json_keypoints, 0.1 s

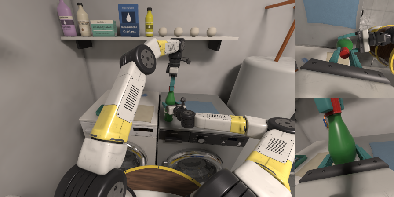R 717 -60 130, 93 32 -20, 32 -95 0, 76. L 702 -67 256, 0 0 -100, -99 14 0, 34. Camera -45 9 579, 87 10 -48, 11 -99 0
{"right": {"points": [605.5, -97.5, 153.9, 701.1, -14.0, 129.7, 732.2, -105.0, 129.8]}, "left": {"points": [701.4, -67.6, 376.0, 674.9, -63.5, 255.9, 728.8, -70.9, 256.1]}}

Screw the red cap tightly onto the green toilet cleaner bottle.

{"right": {"points": [605.5, -97.6, 152.8, 702.8, -18.8, 128.7, 730.7, -100.2, 128.7]}, "left": {"points": [701.0, -66.9, 373.3, 682.1, -54.6, 253.4, 719.8, -78.6, 253.3]}}
